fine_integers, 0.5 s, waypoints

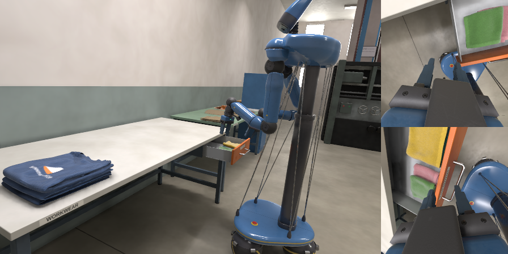R 272 -160 832, 40 -4 -92, -83 -44 -34, 46. L 382 136 896, 14 0 -99, -41 -91 -6, 46. Base. Camera -183 1731 1266, 46 -86 -20, -87 -48 7
27218,-15985,83224,-24582,15517,-5376,4589,38202,13648,89646,-30353,6634,-2162,4626,0,0,0

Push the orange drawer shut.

23952,-14818,79057,-21033,17800,-5472,3188,38230,13622,89653,-30350,6633,-2161,4626,-6,3,0
